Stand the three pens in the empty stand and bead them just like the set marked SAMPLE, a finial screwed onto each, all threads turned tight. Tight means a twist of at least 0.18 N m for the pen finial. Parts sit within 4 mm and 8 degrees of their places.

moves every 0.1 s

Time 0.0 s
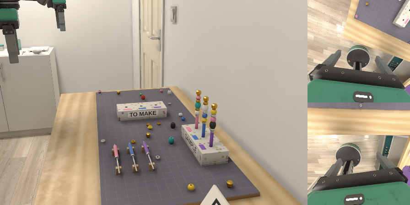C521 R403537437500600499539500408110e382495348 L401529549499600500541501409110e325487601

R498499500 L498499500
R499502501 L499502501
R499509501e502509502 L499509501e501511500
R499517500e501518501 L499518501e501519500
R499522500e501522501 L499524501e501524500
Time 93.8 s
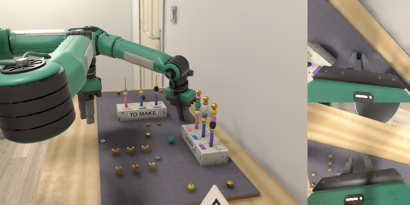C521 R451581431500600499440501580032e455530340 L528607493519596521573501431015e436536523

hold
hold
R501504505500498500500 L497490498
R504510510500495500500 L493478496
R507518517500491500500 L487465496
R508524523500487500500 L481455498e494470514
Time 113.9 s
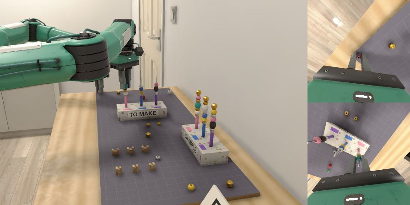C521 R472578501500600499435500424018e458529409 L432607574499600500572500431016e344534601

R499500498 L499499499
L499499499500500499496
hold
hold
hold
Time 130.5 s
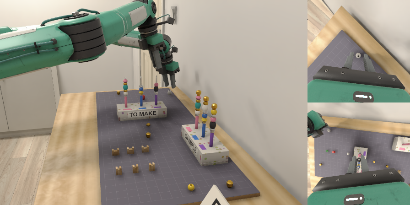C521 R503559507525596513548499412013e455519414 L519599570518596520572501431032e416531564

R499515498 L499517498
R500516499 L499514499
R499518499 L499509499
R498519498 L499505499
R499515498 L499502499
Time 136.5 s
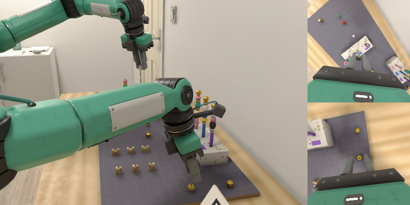C521 R523598388528596505520499402032e443538319 L488560506515596523582501442018e412502558

R499517500 L498516502
R499515501 L499518501
R499509501 L499520500
R499505500 L498522500
R499502500 L498518501
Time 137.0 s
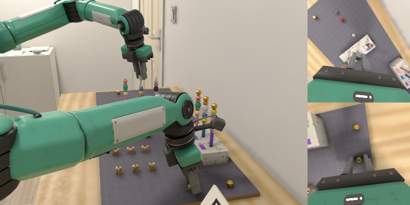C521 R523605388527596505520499402032e444541319 L488571506515596523582501442018e414507559

R499501501500500500479 L499511501e503503499
R499500501 L499506501
L499504500
hold
hold
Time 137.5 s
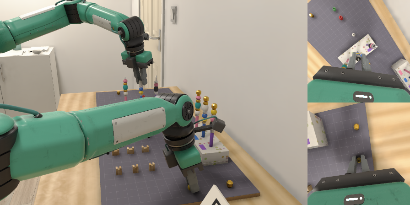C521 R523606388527596505520499402015e444541319 L488575506515596523582501442018e414508559

hold
L499499500500500500514
hold
hold
hold
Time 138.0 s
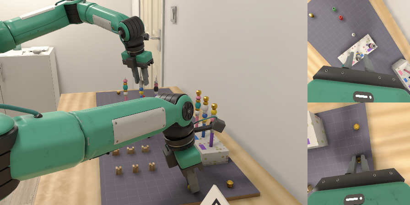C521 R523606388527596505520499402015e444541319 L488575506515596523582501442032e414508559

hold
hold
L498498500
L494493495499500500500
L491487488498500501500
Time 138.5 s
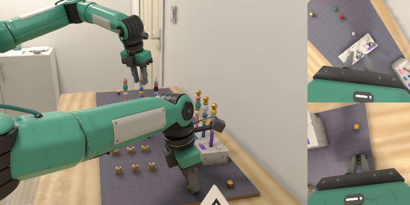C521 R523606388526596504520499402015e444541319 L487573504515596522582500442032e414508559

L491483481497500502500
L495485477496500503500
L502501476495500504500
L508521477494500504500
L512537477493500504500
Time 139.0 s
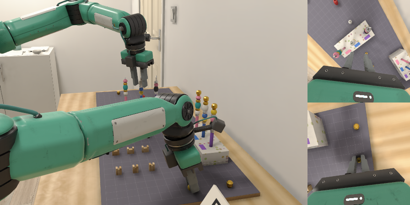C521 R523606388527596505520499402015e444541319 L488575492509599513582501442032e419509554

L512543478493500505500
L511545478492500505500
L511543478492500505500
L509534483494500503500
L505523489496500502500e508514488
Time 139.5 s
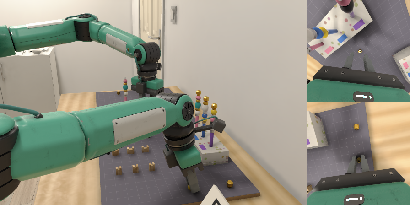C521 R523606388526596505520499402015e444541319 L493596481500600502582501443032e427525545

L501510495e504505493
Le502504497
L499499501
hold
L499501501
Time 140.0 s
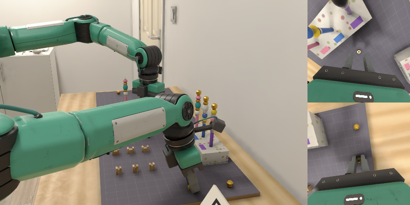C521 R523606388527596505520499402015e444541319 L494599480499600500582501442032e428526544

L499507500
L499514500
L499516500500499500500
L499514500
L499509500
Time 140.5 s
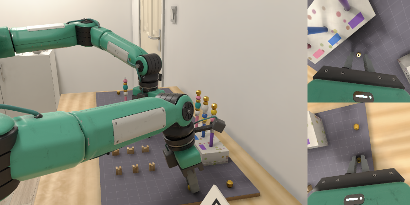C521 R523606388527596505520499402015e444541319 L494606480499600500582501443032e429530543

L499506501
L499503501
hold
L499500501
L499499501500500500478
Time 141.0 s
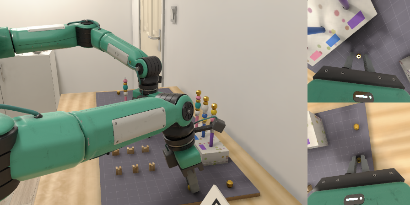C521 R523606388527596505520499402015e444541319 L494608480499600500582501443031e429531543

hold
L499499500
hold
hold
hold
L497490503
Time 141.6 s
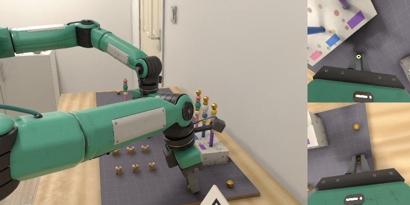C521 R523606388527596505520499402015e444541319 L494607480499600501582501443014e429531543

L494479505500499499500
L491465508500494499500
L489456512500490500500
L490450517500487501500
L491451519500486501500e487473513
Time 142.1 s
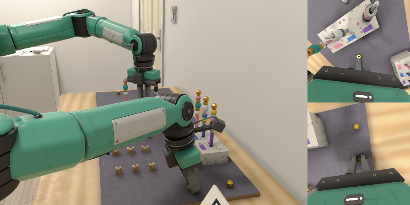C521 R523606388527596505520499402015e444541319 L490587486500600500590500457014e424521550

L493452522500486500500
L495453526500487500500
L495457530500487500500
L494460532500487500500
L494471527500490500500
